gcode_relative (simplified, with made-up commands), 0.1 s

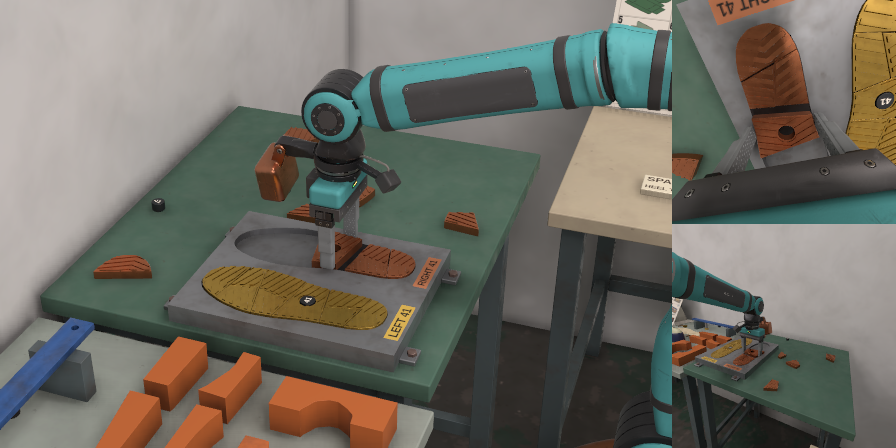R 557 71 45, 0 0 -100, -10 100 0, 81. Camera -86 1304 930, 40 -76 -52, -89 -46 -1

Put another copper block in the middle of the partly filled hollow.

G91 G1 X-2.4 Y-0.3 Z-1.3 A0.0 B0.0 C0.0 S71.4
